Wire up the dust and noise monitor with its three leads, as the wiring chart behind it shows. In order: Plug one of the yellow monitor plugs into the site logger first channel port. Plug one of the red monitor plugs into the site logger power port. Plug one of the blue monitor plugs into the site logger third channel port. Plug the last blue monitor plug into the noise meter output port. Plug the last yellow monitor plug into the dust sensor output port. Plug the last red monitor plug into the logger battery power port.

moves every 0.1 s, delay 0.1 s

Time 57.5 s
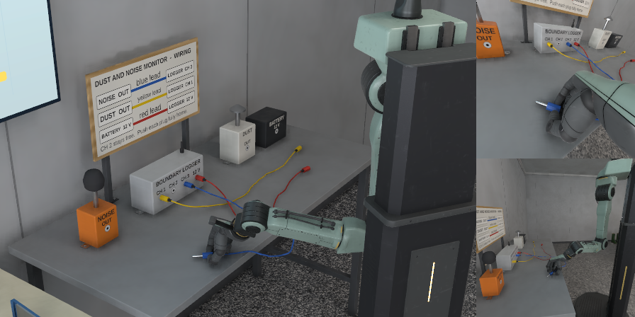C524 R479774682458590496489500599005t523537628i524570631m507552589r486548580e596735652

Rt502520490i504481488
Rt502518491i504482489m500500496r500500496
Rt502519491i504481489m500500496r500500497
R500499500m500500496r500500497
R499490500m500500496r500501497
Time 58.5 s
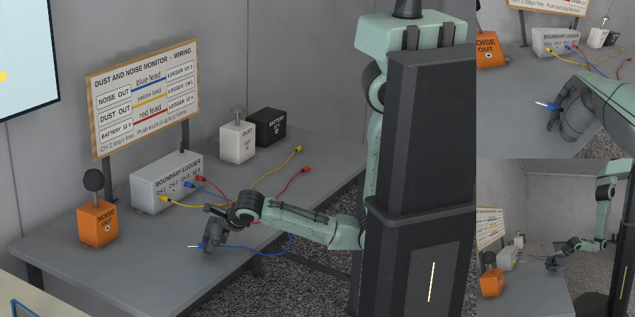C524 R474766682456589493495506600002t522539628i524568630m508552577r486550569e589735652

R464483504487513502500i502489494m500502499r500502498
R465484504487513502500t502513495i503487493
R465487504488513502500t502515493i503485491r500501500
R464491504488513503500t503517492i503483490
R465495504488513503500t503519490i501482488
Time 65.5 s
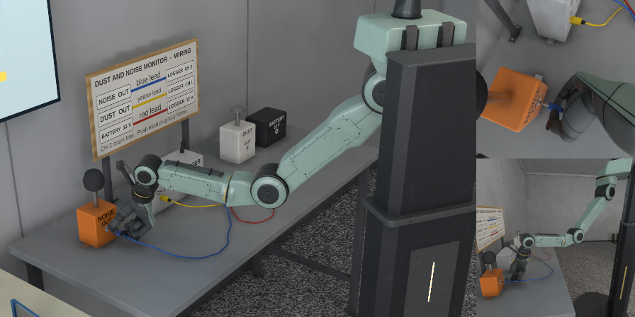C524 R411764695433570476545565562004t524539628i524569631m508555575r486552567e522708667

R493499505
R492500506
R492500506t501506498i501493497
Rt501502499i501497499
R499499501t501500500i500501500
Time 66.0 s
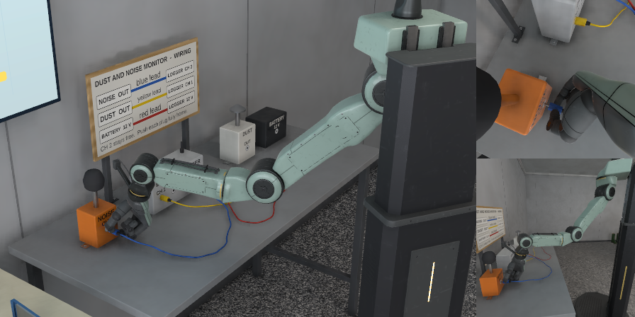C524 R408764697433570476545565562004t523539628i524569631m508555575r486552567e519705669

R501499500t501499500
R502500500
R506500497t500499500i500500499
R510500493t500497500i499502500
R511500491t500496500i499504500
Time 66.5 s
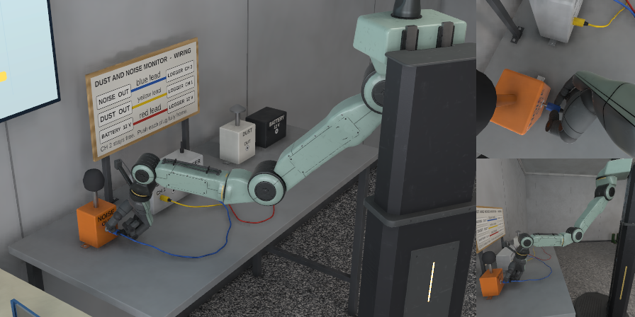C524 R410764696433570476545565562007t524537628i524571631m508555575r486552567e520706668

R510500492t498501501i500498500m500498514r500496513
Rt499504501i501495500
Rt499505500r500498509
R499500501t500505500i501495500
R499500501i501495500
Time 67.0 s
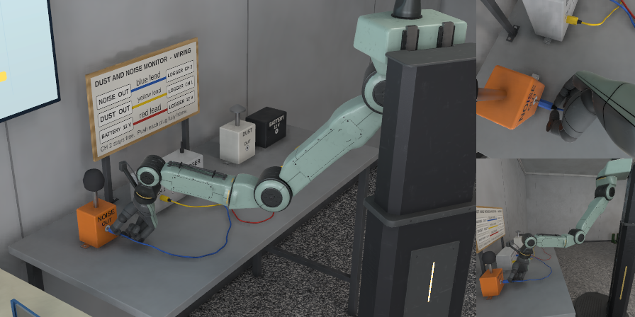C524 R413764693433570476545565562003t522538629i525568631m508553589r486548580e524710666

Rt500503500i500495500
R498499501t500504500
R497499502t501507496i501493495m500500499r500500499
R496499503t502515491i503486490m500500496r500500497
R494499504t503522487i505479485r500500496
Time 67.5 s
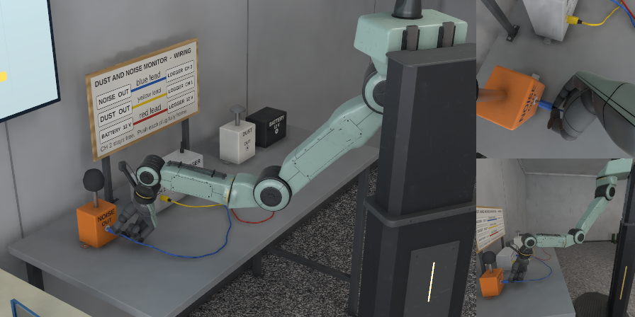C524 R413764694433570476545564562000t522543628i525564631m508553588r486548579e524710667

R492499506m500500496r500500496
R491498508t503520489i504480487m500500496r500500497
R489497509m500500496r500500497
R488498509m500500496r500501497
R490498508m500500496r500501497
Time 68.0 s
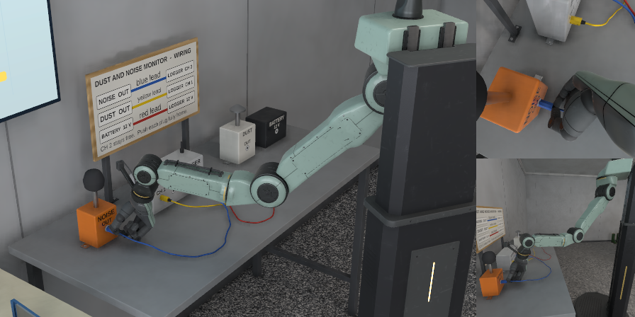C524 R410764695433570476545565562000t522544628i525563630m508553582r486548573e521708668

Rm500500496r500501497
R492498507
Rm500501498r500501497
hold
R492498506
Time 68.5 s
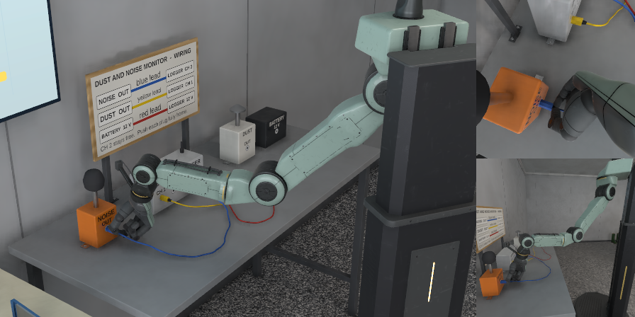C524 R410764695433570476545564562000t522544628i525563630m508554577r486550568e521707668

R496498504r500502499
R500498502
R501498500
R503498499
R503499498
